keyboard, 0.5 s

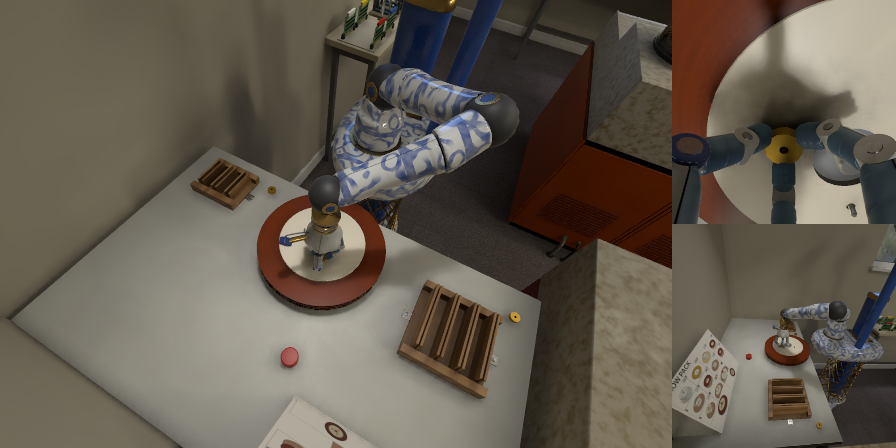R 23 726 391, 0 100 -1, 21 1 98, 20, tips 0 -18 145, 16 9 145, -15 9 145. Base. Camera 810, 7 82 56, 100 -8 0

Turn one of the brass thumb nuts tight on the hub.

> e6 x15
